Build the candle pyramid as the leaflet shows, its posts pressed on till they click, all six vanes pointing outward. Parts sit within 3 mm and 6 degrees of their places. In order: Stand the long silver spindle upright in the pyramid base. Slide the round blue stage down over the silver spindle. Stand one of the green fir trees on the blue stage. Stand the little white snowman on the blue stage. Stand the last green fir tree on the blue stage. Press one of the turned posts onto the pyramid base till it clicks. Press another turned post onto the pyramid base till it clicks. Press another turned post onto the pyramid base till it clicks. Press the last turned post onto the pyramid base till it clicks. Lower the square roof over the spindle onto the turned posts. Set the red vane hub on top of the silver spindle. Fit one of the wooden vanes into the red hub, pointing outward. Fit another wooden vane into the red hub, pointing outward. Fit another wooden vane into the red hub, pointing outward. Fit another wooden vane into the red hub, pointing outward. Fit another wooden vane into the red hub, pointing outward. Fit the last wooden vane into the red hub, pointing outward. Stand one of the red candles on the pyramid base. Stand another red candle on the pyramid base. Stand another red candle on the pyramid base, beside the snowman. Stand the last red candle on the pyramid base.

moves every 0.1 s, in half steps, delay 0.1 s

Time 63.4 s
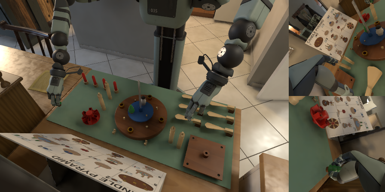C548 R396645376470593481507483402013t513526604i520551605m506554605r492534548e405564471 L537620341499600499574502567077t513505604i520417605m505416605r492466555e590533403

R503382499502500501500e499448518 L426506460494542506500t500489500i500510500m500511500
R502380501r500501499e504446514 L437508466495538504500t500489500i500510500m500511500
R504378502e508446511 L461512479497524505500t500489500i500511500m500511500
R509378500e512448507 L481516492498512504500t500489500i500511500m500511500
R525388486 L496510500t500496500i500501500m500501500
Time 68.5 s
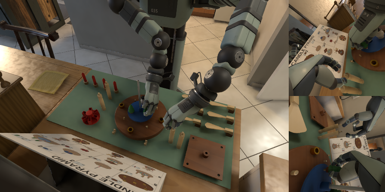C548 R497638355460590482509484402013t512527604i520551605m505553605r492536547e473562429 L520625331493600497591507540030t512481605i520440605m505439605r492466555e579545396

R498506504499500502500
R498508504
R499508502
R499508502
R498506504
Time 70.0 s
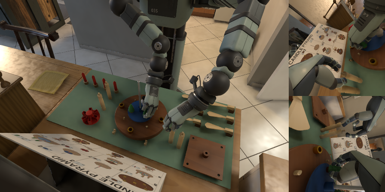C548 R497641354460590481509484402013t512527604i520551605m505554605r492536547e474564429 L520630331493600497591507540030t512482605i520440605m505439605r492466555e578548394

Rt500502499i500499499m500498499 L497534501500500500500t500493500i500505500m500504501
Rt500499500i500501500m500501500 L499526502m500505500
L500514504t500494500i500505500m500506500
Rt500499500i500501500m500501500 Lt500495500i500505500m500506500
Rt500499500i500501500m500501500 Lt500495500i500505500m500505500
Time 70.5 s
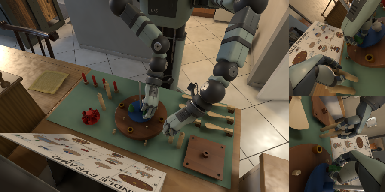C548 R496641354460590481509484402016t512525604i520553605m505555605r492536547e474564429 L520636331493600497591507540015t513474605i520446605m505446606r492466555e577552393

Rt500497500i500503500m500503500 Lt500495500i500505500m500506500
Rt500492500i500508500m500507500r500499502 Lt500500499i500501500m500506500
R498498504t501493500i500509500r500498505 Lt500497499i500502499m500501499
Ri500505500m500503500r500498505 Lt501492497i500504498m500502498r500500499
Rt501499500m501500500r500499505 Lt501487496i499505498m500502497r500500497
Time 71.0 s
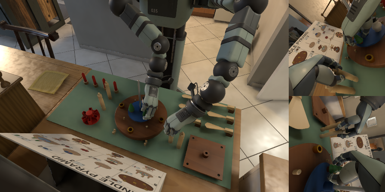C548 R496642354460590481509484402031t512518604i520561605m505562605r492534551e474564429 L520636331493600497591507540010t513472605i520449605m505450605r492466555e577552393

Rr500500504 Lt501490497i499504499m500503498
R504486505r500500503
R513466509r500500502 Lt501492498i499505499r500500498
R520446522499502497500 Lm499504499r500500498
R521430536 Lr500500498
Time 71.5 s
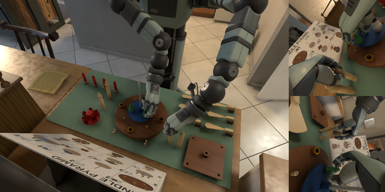C548 R499635356460590481508483402030t512518604i520561605m506561605r492534555e474559429 L520636331493600497591507540009t512470604i520449605m505450605r492466552e577552393

R510428558501502494500 L494486506i499506498r500500498
R490438586502504488500 L488464509500498500500t501491497r500500498
R466450597504506484500e435434524 L464452521498492499500r500499498
R443458597505506482500e430424537 L428454541496484500500r500499498
R420470584505506482500 L408462553496480500500
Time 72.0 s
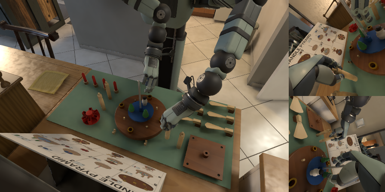C548 R495620377470594484503485401030t512518604i520561605m506561605r492534555e461541436 L512628336493600495589508545008t512470604i520449605m505450605r492465549e574544396

R400482564505508482500 L412468553496482498500t501490497i499506498r500499499
R387492541506508480500 L432482538496486498500m500504498r500499499
R384502521506506480500 L462506520498492499500i499507498
R386506496503506481500 L485516510r500499499
R394512468503506481500
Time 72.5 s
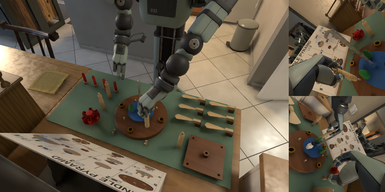C548 R465618386487599490495489401030t512518604i520561605m506561605r492534555e428539452 L497626344495600493583508555008t512470604i520449605m505450605r492464547e565539398

R408516448505506482500e436550534 L503500504499500502500
R424516439503504486500e467544511
R446518448501504489500e486536497 L502498501
R470520470
R491516488499500497500
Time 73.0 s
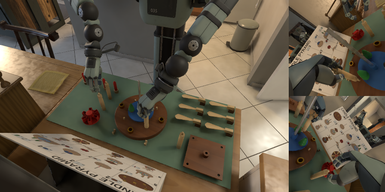C548 R447624373498600493489493401030t512518604i520561605m506561605r492534555e418549456 L497626344494600492583509555008t512470604i520449605m505450605r492464547e565539398

hold
R501500503
hold
hold
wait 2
R505500503 L504498502
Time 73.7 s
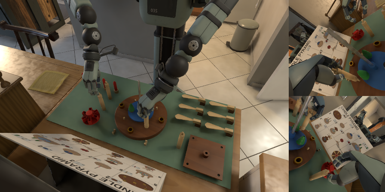C548 R447625372499600493490492401030t512518604i520561605m506561605r492534555e418550456 L497626344494600492583509555008t512470604i520449605m505450605r492464547e565539398

hold
hold
R502498501 L502500501
hold
hold
L503498504502500501500
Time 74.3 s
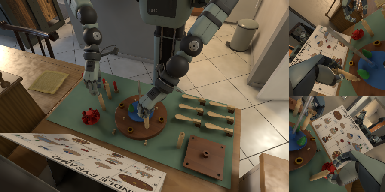C548 R448625372499600493490492401030t512518604i520561605m506561605r492534555e418550456 L497627344494600492583509555008t512470604i520449605m505450605r492464547e565539398

L503498504504500502500
L504500502505500503500
L504500502505500503500
L502504501504500502500
L501506503
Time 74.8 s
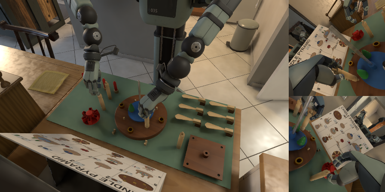C548 R448625372499600493490492401030t512518604i520561605m506561605r492534555e418550456 L497627344493600496583508555008t512470604i520449605m505450605r492464547e566540397

L501508503
L501508503500500500500
L501508503
L502508501
L502508501t502490497i498508497m501504499
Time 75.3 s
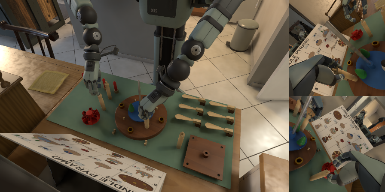C548 R447625372499600493490492401030t512518604i520561605m506561605r492534555e418550456 L497629344493600497583508555008t512470604i520449605m505450605r492464547e566542396

L501508503
hold
hold
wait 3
L501502503
L501508503
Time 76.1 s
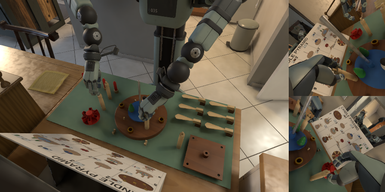C548 R448625372499600493490492401030t512518604i520561605m506561605r492534555e418550456 L497631344493600497583508555008t513471604i520449605m506451605r492464547e565543396

L501512503
L504514502
L504518502
L502500501
hold
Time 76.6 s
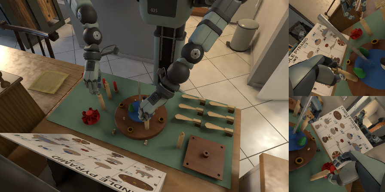C548 R448625372499600492490492401030t512518604i520561605m506561605r492534555e418550456 L497632344492600496583509555008t513471604i519450605m506451605r492464547e565543396

hold
hold
hold
hold
L503496504
L503494504
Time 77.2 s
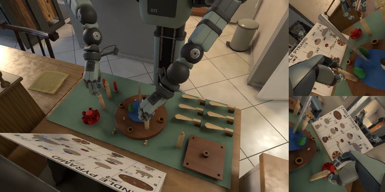C548 R447625372499600492490492401030t512518604i520561605m506561605r492534555e418550456 L497631344493600497583508555008t513471604i519450605m506451605r492464547e565543396

hold
hold
R501514503 Lt501492497i499505498m500503498
R499530502 L501496503t500497499i500502499m500501499
R499540502 Lt500501500i500499500m500499500
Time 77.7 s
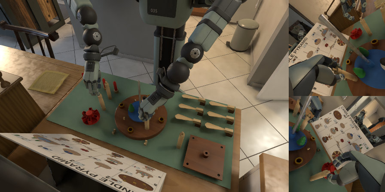C548 R447628372499600493490493401030t512518604i520561605m506561605r492534555e418552455 L498631344493600497583508555009t513471604i520449605m506450605r492464547e565543396

R498540504t500501500i500498500m500498500 L501496503
R498536504502500501500t500504500i500495500m500495500 Lt500501500m500499500
R499528502 Lt500501500i500499500m500499500
R502514501t500504500i500495500m500495500 Lt500503500i500497500m500497500
Rt500504500i500495500m500495500 Lt501507500i500493500m500492500r500501502
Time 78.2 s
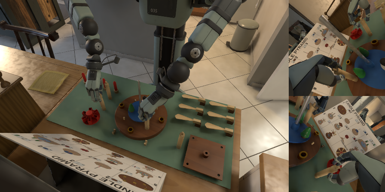C548 R447637372498600494490493401022t513521604i520557605m506557605r492534555e419556453 L497631344493600497583508555013t512473605i520447605m506449605r492464547e565543396

Rt500504500i500495500m500495500 Lt501508500i500492500m500492500r500502505
Ri500495500m500495500 Lt500506500i500495500r500502506
Rt500504500i500495500m500495500 Li500499500r500502505
Rt500504500i500495500m500495500 Lr500501504
Rt500499500i500497500m500495500
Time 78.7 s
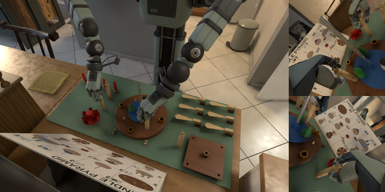C548 R447637372498600494490493401011t513526605i520550606m506550605r492534555e419556453 L497631344493600497583508555028t513481605i520440605m506440606r492466553e565543396

Rt500502499i499498499m500499499
R501496503t501508498i499497499m499498499r500500499 L503498499r500500501
R504480500t501511497i499497498m499498498r500500497 L509494484
R512462495500498500500 L521490466500498500500
R540460476499490502500t501508498i499495498m500497498 L546484457500488500500
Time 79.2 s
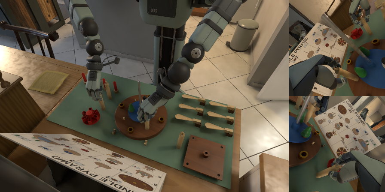C548 R447635372498600494490493401008t512527604i520549605m505548605r492534553e419554453 L499630341493600497583508555028t512481605i520440605m506440606r492467555e566544396

R568466457498482504500r500500498e544492460 L572480455500476500500t500501500i500499500
R584470450500476504500i499494499r500500498e555498452 L589476457501470498500
R584472450500476504500r500500498 L591476463501468498500m500499500
R575476454498478504500 L583476468498470499500
R558484463497482501500m500497499r500500498 L568480475498474499500
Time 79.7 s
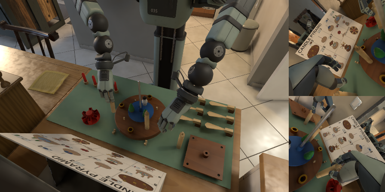C548 R466626359496600493509493401008t512527604i521549606m505548605r492534550e434552442 L519625329494600496567507574030t512482605i520440605m506440606r492467555e577540397

R534502480499490502500 L542496486499484497500
R513514493 L519510494499492497500
R500512500498500499500r500501499 L505510498
hold
hold
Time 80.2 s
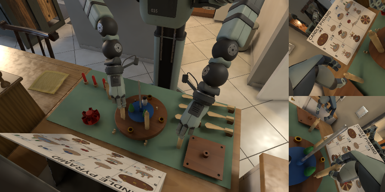C548 R473627354496600492515492401008t512527604i521549606m505548605r492534548e438553439 L528625325496600495559507581030t512482605i520440605m506439606r492467555e578540397

hold
Rr500501499
hold
L498498504
R498500504
hold
R498498504 L498498504
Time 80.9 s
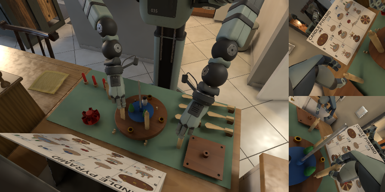C548 R473627355496600491515492401008t512527604i521549606m505548605r492536547e437553439 L527625326496600494559507580030t512482605i520440605m506439606r492467555e578540398

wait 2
R499498502501500498500
R498498504502498496500
R500498504501498494500
R498498504499500493500
R498500504501502494500
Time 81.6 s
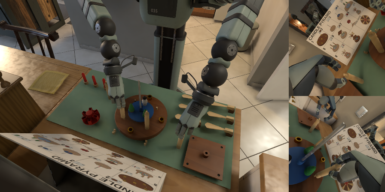C548 R473627355499600492516492402008t512527604i521549606m505548605r492536547e436554440 L527625325496600494559507580030t512482605i520440605m506439606r492467555e578540398

R498502504
R498504504501500498500
R498508504
R498510504i498494497
R499508502
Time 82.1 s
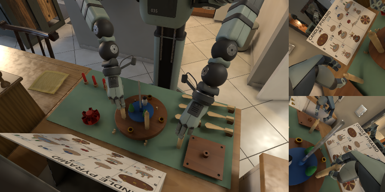C548 R472629355502600493515493401008t512527604i521549606m505548605r492536547e436555440 L527625325496600495559507580030t512482605i520440605m506439606r492467555e578540398

R501508503
R501512503t501509497i499494498
Rr499501500
hold
R500498504
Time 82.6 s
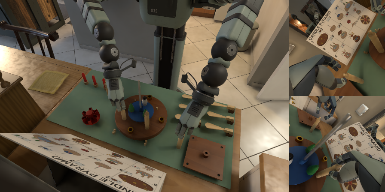C548 R472631355502600493515493401008t512527604i520548605m505548605r491536547e436556439 L527625325496600495559507580030t512482605i520440605m506439606r492467555e578540398

hold
hold
R498502504t501507498m500498499
R498506504
R498510504
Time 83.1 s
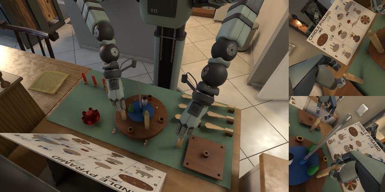C548 R472632355502600493515493401008t512527604i520548605m505548605r491536547e436557439 L527625325496600494559507580030t512482605i520440605m506439606r492467555e578540398

R499510502
R500512504t501509498m500497499
R500516504
R499500502500500500500t501511497i498493498m500496499
R498498504
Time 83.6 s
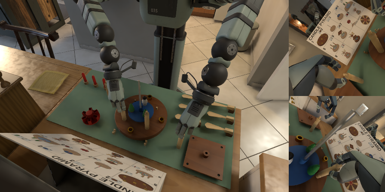C548 R472633355502600492515492401008t512528604i520548605m505548605r491536547e436557439 L527625326496600494559507580030t512482605i520440605m506439606r492467555e578540397

hold
hold
hold
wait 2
R500496504
R500494504
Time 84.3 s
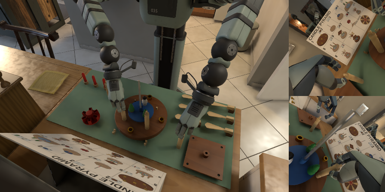C548 R472632355502600492515492401008t512528604i520549606m505548606r491536547e436557439 L527625325496600495559507580030t512482605i520440605m506439606r492467555e578540397

hold
hold
Rt501507498i499494498m500496498 L500512504
R498496504t500502499i500498499m500499499 L500526504
Rt500499500i500501500m500501500 L500536504
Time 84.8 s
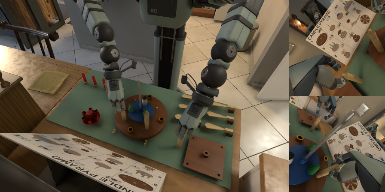C548 R472632355502600492515492401008t512528604i520549606m505548606r491536547e436557439 L527628326496600495559507580030t512482605i520440605m506439606r492467555e578542397

L499536502t500498500i500502500m500502500
Rt500499500i499501500m500501500 L499532502t500494500i500505500m500506500
Rm500502500 L498522504i500505500
Rt500497500i500503500m500503500 L500510504t500495500i500505500m500506500
Rt501494500i500508499m500508500r500499502 Lt500496500i500505500m500506500
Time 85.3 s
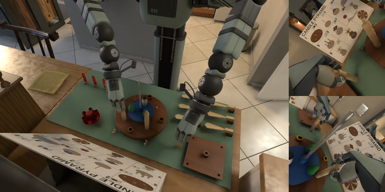C548 R472632355502600492515492401013t512526604i520552606m505551606r491536547e436557440 L527636326496600495559507580019t512476605i520445605m506445606r492467555e577546395

Rt501492500i500510499m500509500r500499504 Lt500496500i500505500m500506500
R501500503t501494500i500507499r500499504 Lt500496500i500506500m500506500
Rt500498500i500503500r500499505 L499498502t500500499i500506500m499501500
Lt500498500i500501500m499502499
Ri500499500r501499503 Lt501493498i499502499m499504498
